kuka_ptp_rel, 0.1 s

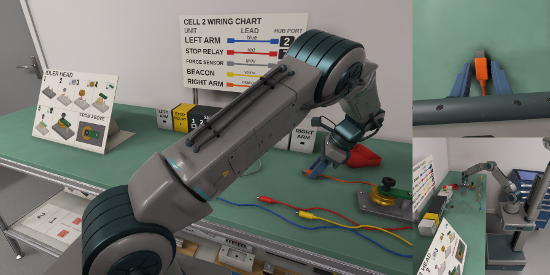R joints 46 54 16 73 8 67 -125, 571 -294 15, 4 40 -91, 100 -9 0, 29. Torso joints 482. Base. Camera -127 -187 468, 84 30 -46, 32 -95 -2

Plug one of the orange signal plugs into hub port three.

PTP_REL {A1 0.08, A2 -0.21, A3 0.03, A4 0.20, A5 0.01, A6 0.00, A7 -0.03}
GRIP(3.4)
